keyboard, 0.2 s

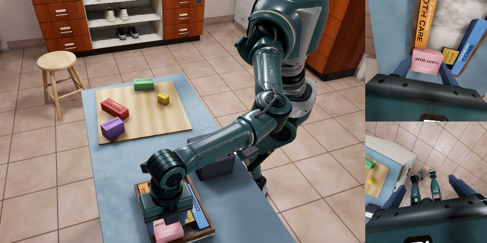R 103 395 1309, 0 100 0, 47 0 88, 110. L -29 646 367, -1 100 -1, 94 2 35, 68. Base. Camera 1560, 1 65 76, 100 -1 0

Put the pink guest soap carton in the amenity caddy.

L> f4 x6
